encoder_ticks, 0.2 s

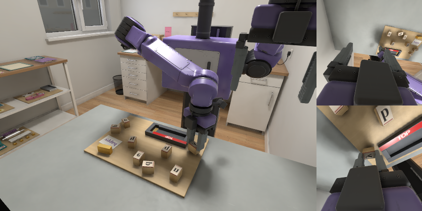R joints 115 -5 65 87 -39 -79 128, 413 111 49, 0 0 -100, -43 -90 0, 35. L joints 153 13 17 67 16 -109 46, 554 252 327, 0 0 -100, 0 -100 0, 94. Torso joints 652. Camera 889 216 436, -79 -41 -46, -47 88 1
3358,1986,2785,3035,1608,1151,3507,35,3792,2195,2245,2811,2234,802,2567,94,652

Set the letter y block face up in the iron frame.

3378,2021,2834,3053,1633,1085,3439,0,3793,2195,2245,2811,2234,802,2567,94,652
